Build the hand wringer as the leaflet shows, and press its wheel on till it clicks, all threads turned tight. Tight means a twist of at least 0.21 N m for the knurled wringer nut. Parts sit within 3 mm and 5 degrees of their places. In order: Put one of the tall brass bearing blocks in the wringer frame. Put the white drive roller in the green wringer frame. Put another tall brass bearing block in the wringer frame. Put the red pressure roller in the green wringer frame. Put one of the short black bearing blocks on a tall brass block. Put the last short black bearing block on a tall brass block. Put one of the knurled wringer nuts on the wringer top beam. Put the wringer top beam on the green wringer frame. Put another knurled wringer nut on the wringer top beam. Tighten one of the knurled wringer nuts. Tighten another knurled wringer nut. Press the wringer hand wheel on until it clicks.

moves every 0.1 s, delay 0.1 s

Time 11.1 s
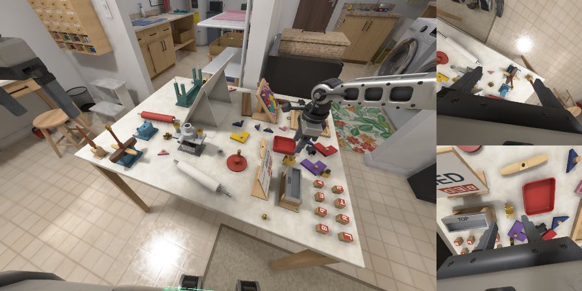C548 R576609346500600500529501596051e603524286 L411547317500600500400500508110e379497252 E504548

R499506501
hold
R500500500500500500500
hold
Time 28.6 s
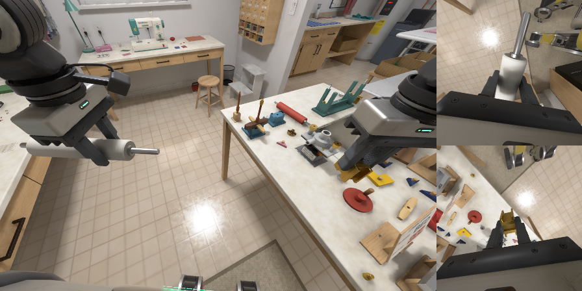C548 R565560291500600501400500508025e624509257 L445559300500600500492500400041e379522275 E504548

B569505568
B570505570
B571505571
B572505571
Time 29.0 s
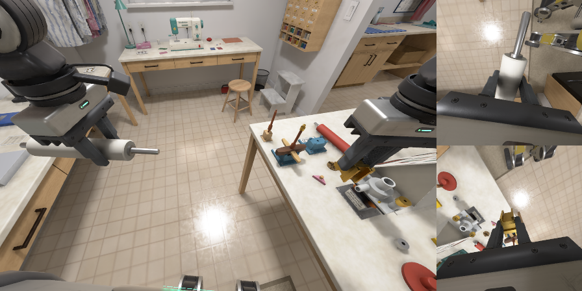C548 R565560291500600500400500508025e624509257 L445559300500600500492500400041e379522275 E504548

B573505571
B572504570
B570504569
B567504566
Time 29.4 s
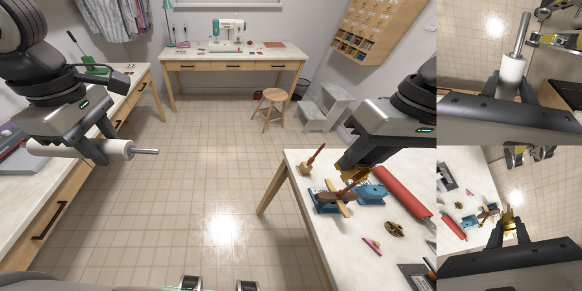C548 R565560291500600500400500508025e624508257 L445559300500600500492500400041e379522275 E504548

R499499499 B564504563
B561504560
B557503557
B552502552
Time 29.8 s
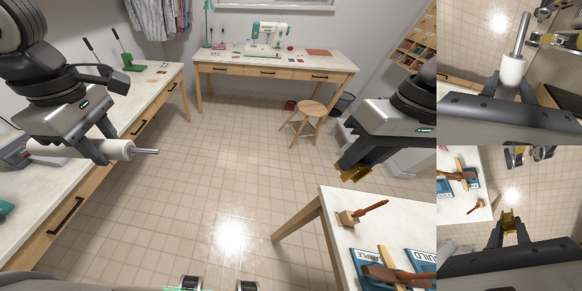C548 R565560291500600500400500508025e624508256 L445559300500600500492500400041e379522274 E504548

B547502546
B542502541
B536501535
B530501529
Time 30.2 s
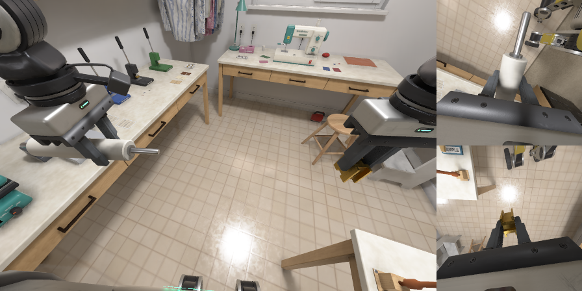C548 R565560291500600500400500508025e624508253 L445560300500600500492500400041e379522274 E504548

R501499498 B523500522
B516500516
L501498499 B509500509
hold
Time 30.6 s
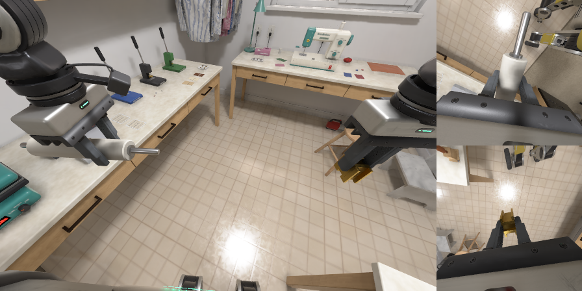C548 R565560291500600500400500508025e624509250 L445560300500600500492500400041e380522274 E504548

B502500498
B505500494
L500499501 B510500490
B514500487
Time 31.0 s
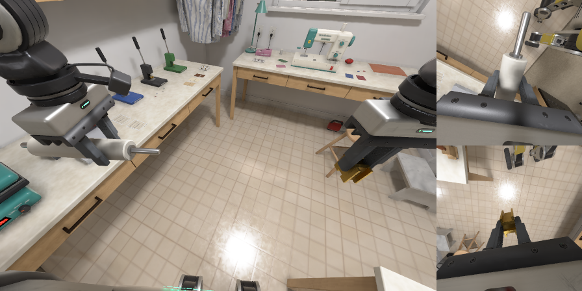C548 R565560291500600501400500508025e625509250 L445559300500600500492500400041e380522276 E504548

B517500484
B520499481
B523499478
R501500500 B526499475
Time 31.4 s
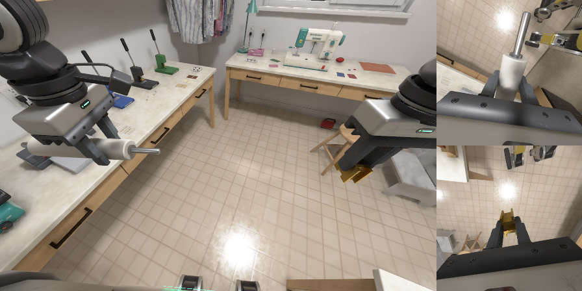C548 R565559291500600501400500508025e625509250 L445559300500600500492500400041e381522277 E504548

B530500471
B533499468
B536499465
B539499462
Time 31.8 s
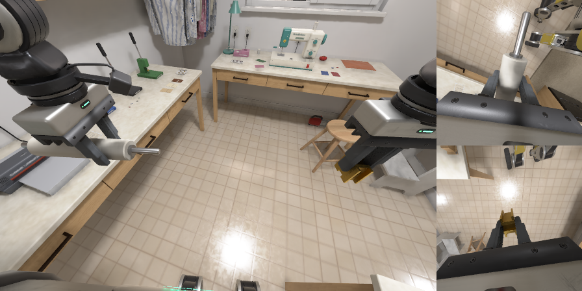C548 R565560291500600501400500508025e625509250 L445559300500600500492500400041e381522278 E504548

B542498459
B545498456
R501500500500501500500 B548498453
B550498451
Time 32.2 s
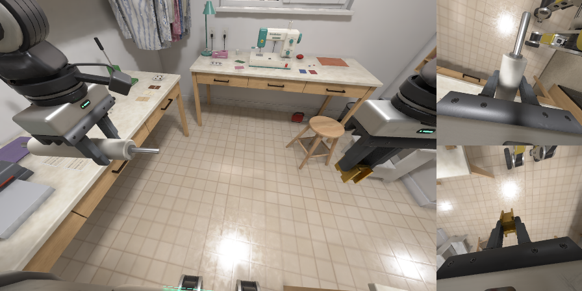C548 R565560291500600501400500508025e625509250 L445559300500600500492500400041e381522280 E504548

B553497449
L501499500 B555497446
R501499500 B558497443
B560497441
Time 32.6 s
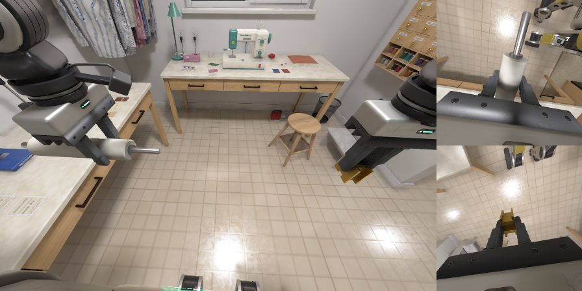C548 R565560291500600501400500509025e626509250 L445560300500600500492500400041e382522281 E504548

B562497440
B564496438
B566496436
B567496434
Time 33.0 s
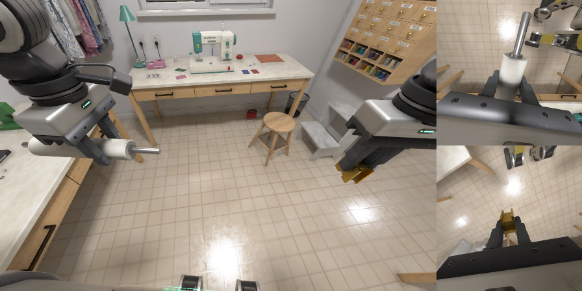C548 R565559291500600501400500509025e626509250 L446560300500600500492500400041e382522282 E504548

B569496432
B570495431
B572495430
B573495429
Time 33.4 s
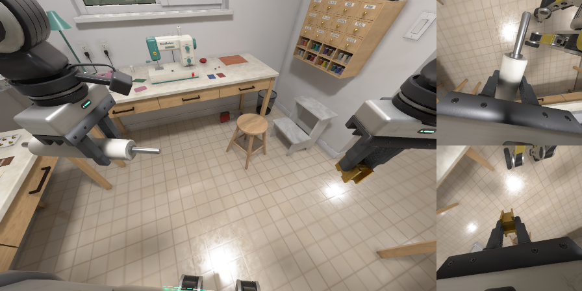C548 R565559291500600501400500509025e626509250 L446560300500600500492500400041e382522282 E504548

B574495428
B574495427
B575495426
R501500499 B576495425
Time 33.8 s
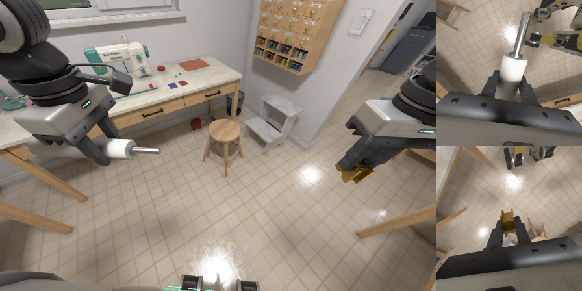C548 R565560291500600501400500509025e626509250 L446560300500600500492500400041e382522282 E504548

B576495425
B576495425
B577495426
B577495426
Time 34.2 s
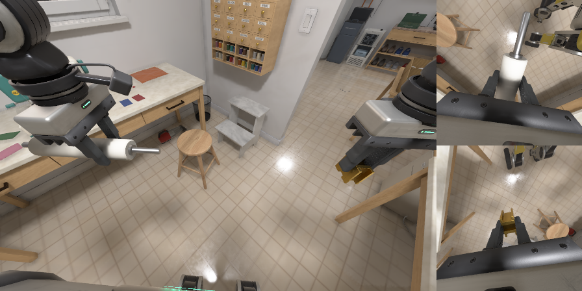C548 R565560290500600501400500509025e626509250 L446560300500600500492500400041e382522282 E504548

B576495426
B575494426
B575494426
B574495427
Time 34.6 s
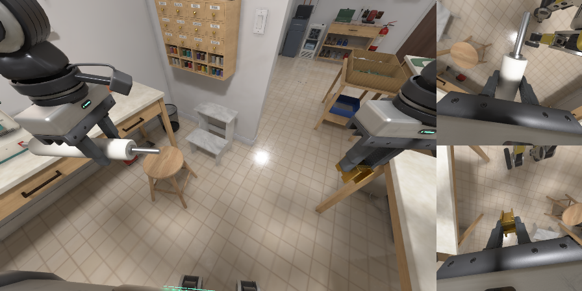C548 R565560290500600501400500509025e626509250 L446560300500600500492500400041e383522282 E504548

B573496428
B572496429
B571495431
B570495432
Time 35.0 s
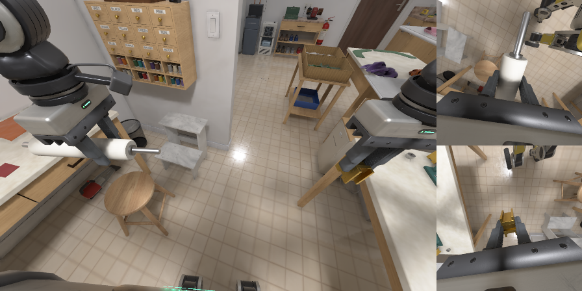C548 R565560290500600501400500509025e626509250 L446560300500600500492500400041e382522282 E504548

B569496433
B567496435
B565496437
B563497438
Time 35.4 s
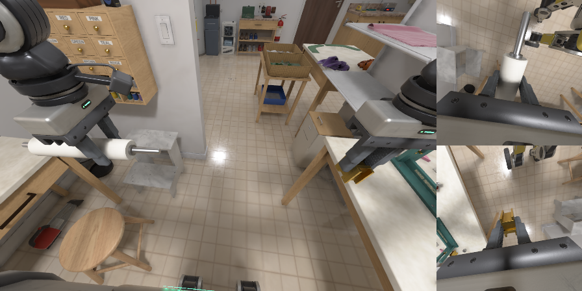C548 R565560290500600501400500509025e626509250 L446560300500600500492500400041e382522281 E504548

B561497440
B558497443
R500499500 B556497445
B554497447
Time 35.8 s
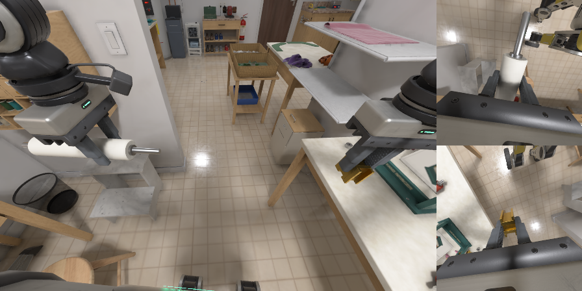C548 R565560290500600501400500509025e626509250 L446560300500600500492500400041e382522280 E504548

B552498450
B549498452
B546498455
B543498458
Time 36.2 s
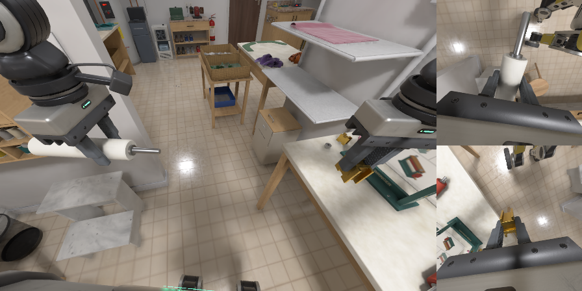C548 R565560291500600501400500509025e625509250 L446560300500600500492500400041e382522279 E504548

B540499461
B537499463
B535499466
B532499469
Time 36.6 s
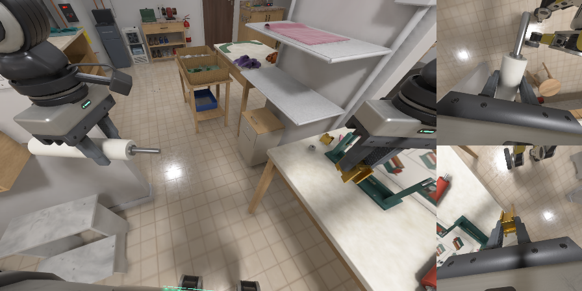C548 R565560291500600501400500509025e625509250 L446560300500600500492500400041e381522278 E504548

B528499473
L499498499 B524499476
B521500479
B518500482
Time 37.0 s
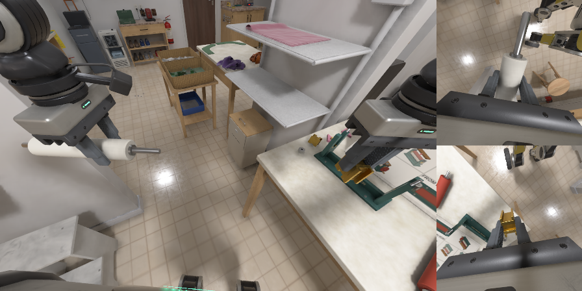C548 R565560291500600501400500509025e625509250 L445559300500600500492500400041e381522277 E504548

R499499500 B515500486
B511500490
B507500493
L499499499 B504500496
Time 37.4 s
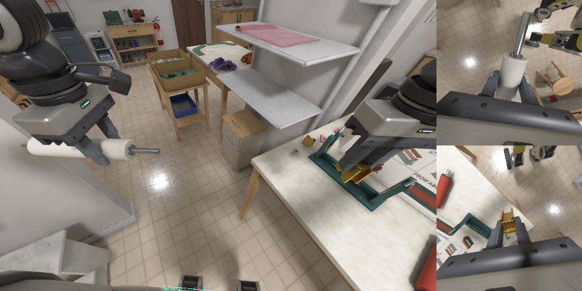C548 R565560291500600501400500509025e624509250 L445559300500600500492500400041e380522275 E504548

B502500497
R500500500 B503500492
B506500482
B510500472
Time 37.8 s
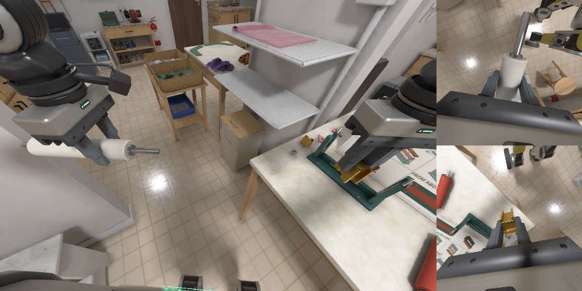C548 R565560291500600501400500509025e625509249 L445560300500600500492500400041e381522276 E504548

L501499501 B513499462
R501499500 B516499454
B518499446
B521499439
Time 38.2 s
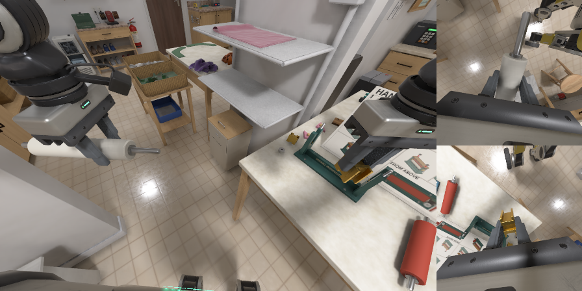C548 R565560291500600501400500509025e625509248 L445560300500600500492500400041e381522278 E504548

B523499432
R501500499 L501498501 B524499427
B525498424
B527498421
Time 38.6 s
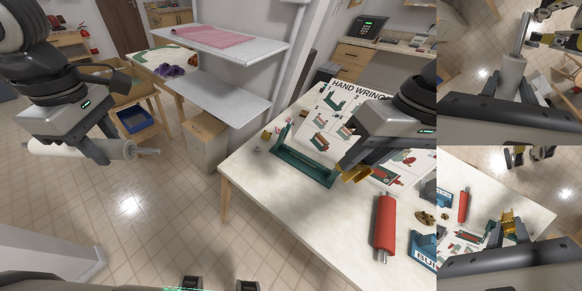C548 R565560290500600501400500509025e626509247 L446559301500600500492500400041e382522280 E504548

B527498420
L500499500 B527498419
L500499499 B527498420
B526498423
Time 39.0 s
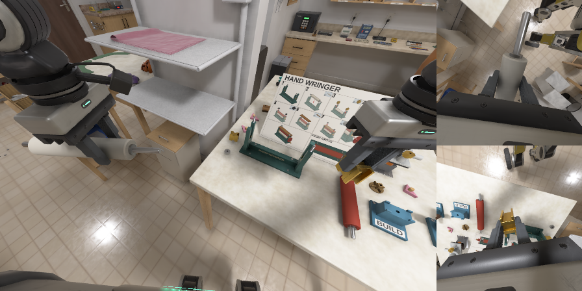C548 R565560290500600501400500509025e626509247 L446559301500600500492500400041e382522280 E504548

B525498427
B523498431
R500499500 B521499437
B519499444
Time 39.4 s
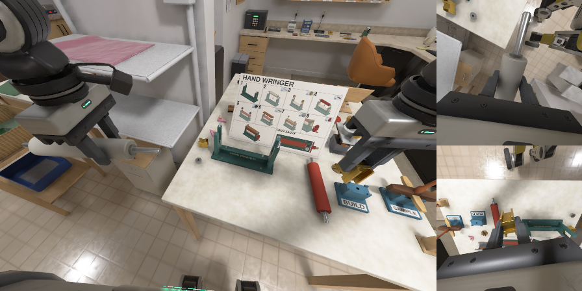C548 R565560290500600501400500509025e625509248 L446560300500600500492500400041e382522279 E504548

B516499452
L499499499 B513499460
B510500469
R499499499 B507500479
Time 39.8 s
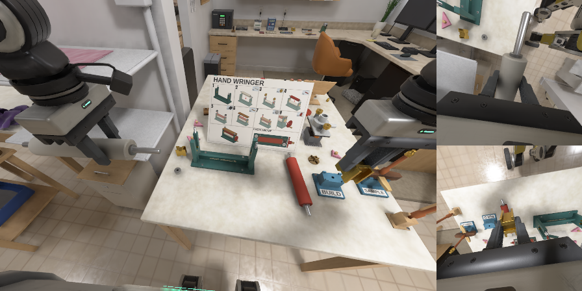C548 R565560291500600501400500509025e625509249 L445560300500600500492500400041e381522276 E504548

B504500489
R499499500 L499498499
hold
hold
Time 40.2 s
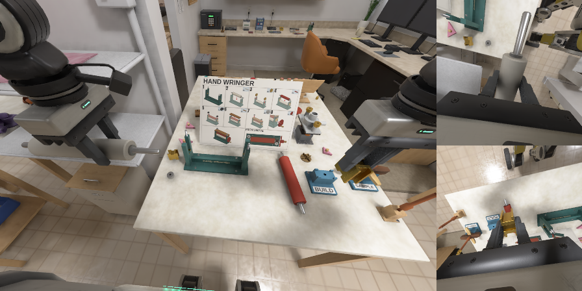C548 R565560291500600501400500509025e624509250 L445559300500600500492500400041e380522274 E504548

hold
hold
L509502503
L520506508
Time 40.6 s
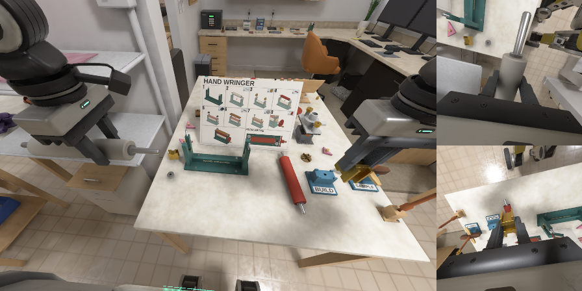C548 R565560291500600501400500509025e625509250 L447560301500600500492500400041e381522276 E504548

L534511515
L544515519
L550518520
L551518521500501501500
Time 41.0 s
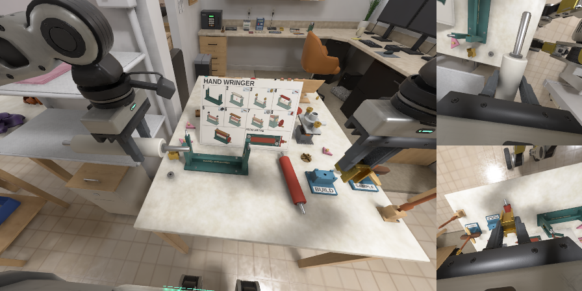C548 R565560291500600501400500509025e624509250 L464567308500600500492500400041e395523293 E504548

L551518521
L551518521501501500500e547504530
L551517521e547504525
L551517521e548505521
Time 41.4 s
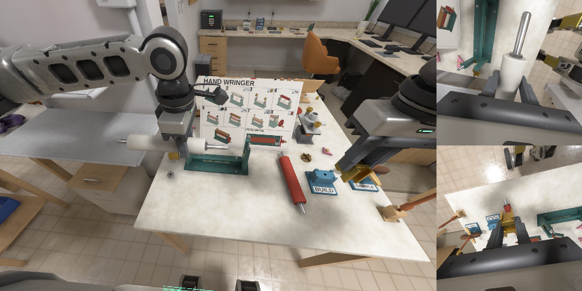C548 R565559291500600501400500509025e624509250 L486575317500600500490500400041e415526306 E504548

L551518521e549506517
L550517522
L546515520
L539513516
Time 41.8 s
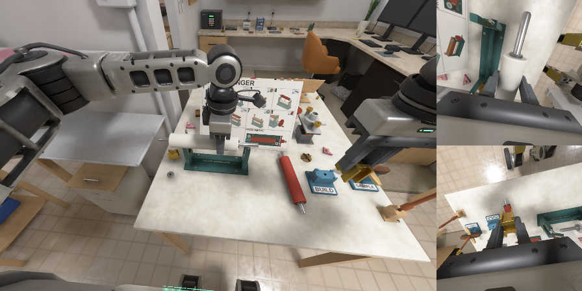C548 R565559291500600501400500509025e624509250 L508583326499600500490500400041e437529312 E504548

L527509512501501500500
L516504508
L507501504
hold
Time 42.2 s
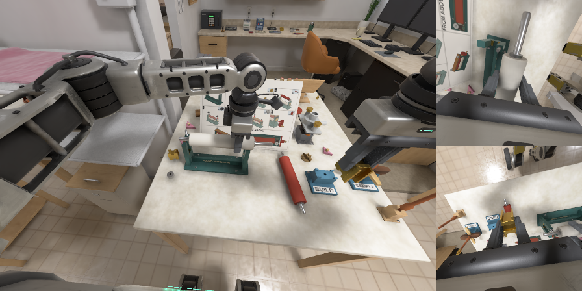C548 R565559291500600501400500509025e624509250 L516586329500600500489500401041e446531312 E504548

L500498500500500501500
hold
hold
hold
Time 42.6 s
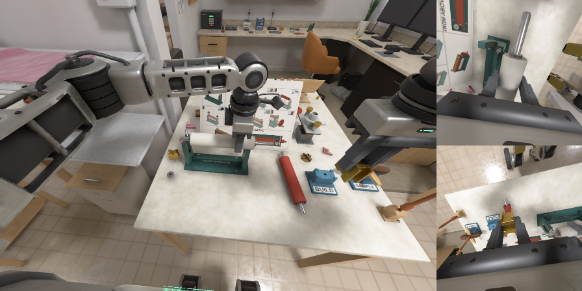C548 R565559291500600501400500509025e624509250 L516586329500600500489500401041e446531313 E504548

L496499508
L493501518
L490506529
L489512534
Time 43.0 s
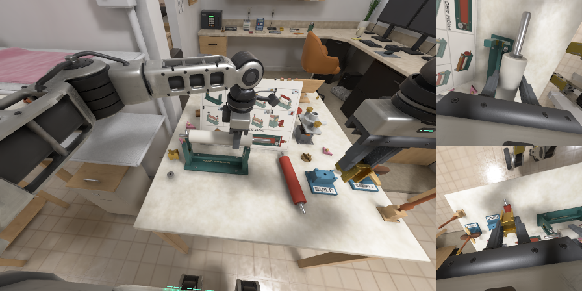C548 R565559291500600501400500509025e624509250 L514587336500600500489500401041e446532312 E504548

L492523525
L496533512e505513499
L499538503e504516498
L499538500e503519497
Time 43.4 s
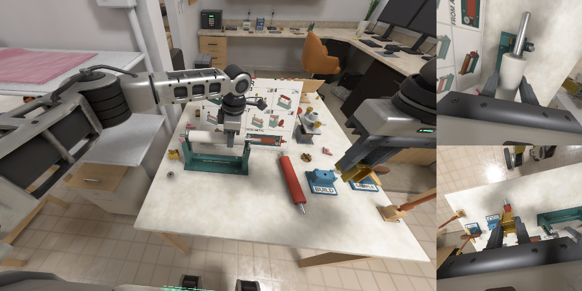C548 R565559291500600501400500509025e624509250 L512601344500600500489500401041e447538312 E504548

L500538499e506519497
L500535500e506517496
L500526500e506513497
L500516500e505508498
